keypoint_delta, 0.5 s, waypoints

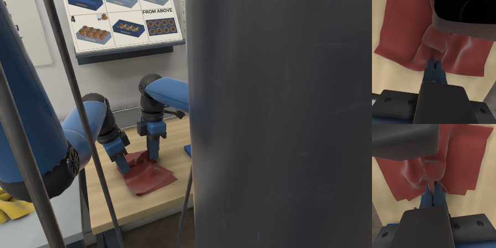R -130 453 664, -10 99 -6, -51 0 86, 7. L -215 470 616, 17 98 10, 50 0 -86, 3. Base. Camera 500, -2 47 88, 100 5 0

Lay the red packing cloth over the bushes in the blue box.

R497519499496499491491499499 L497510499504498507508498500
